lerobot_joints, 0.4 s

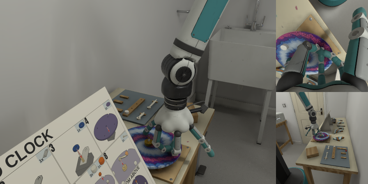R joints -43 47 109 0 23 -47, 410 332 45, 0 0 -100, 0 100 0, 0, tips 0 -6 132, 105 -34 136, 6 4 133, -6 5 132, -103 -34 137. Torso joints 835. Base. Camera 193 906 524, 45 -78 -43, -86 -50 1
{"j1.pos": -43.3, "j2.pos": 47.4, "j3.pos": 109.3, "j4.pos": 0.1, "j5.pos": 23.2, "j6.pos": -46.9, "grip.pos": 0, "thumb_x.pos": 0.0, "thumb_y.pos": -5.6, "thumb_z.pos": 132.0, "index_x.pos": 105.0, "index_y.pos": -34.3, "index_z.pos": 135.8, "middle_x.pos": 6.2, "middle_y.pos": 4.3, "middle_z.pos": 132.6, "ring_x.pos": -6.4, "ring_y.pos": 4.9, "ring_z.pos": 132.4, "little_x.pos": -102.8, "little_y.pos": -33.6, "little_z.pos": 136.7, "t1.pos": 835.4, "forward.pos": 0.0, "left.pos": 0.0, "turn_left.pos": 0.0}

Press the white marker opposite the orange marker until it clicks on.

{"j1.pos": -43.2, "j2.pos": 48.2, "j3.pos": 109.1, "j4.pos": 0.0, "j5.pos": 22.9, "j6.pos": -46.9, "grip.pos": 0, "thumb_x.pos": 0.0, "thumb_y.pos": 8.4, "thumb_z.pos": 121.0, "index_x.pos": 100.0, "index_y.pos": -32.3, "index_z.pos": 139.8, "middle_x.pos": -4.9, "middle_y.pos": -6.7, "middle_z.pos": 122.6, "ring_x.pos": 3.6, "ring_y.pos": -5.1, "ring_z.pos": 122.4, "little_x.pos": -95.4, "little_y.pos": -31.1, "little_z.pos": 141.8, "t1.pos": 833.9, "forward.pos": 0.1, "left.pos": 0.0, "turn_left.pos": 0.0}
